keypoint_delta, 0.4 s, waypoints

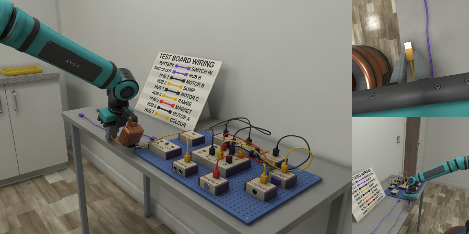R -232 417 1053, -29 91 31, 73 0 69, 14. Camera 1199, 0 31 95, 100 0 0

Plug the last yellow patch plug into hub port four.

R528394503547516485514510475
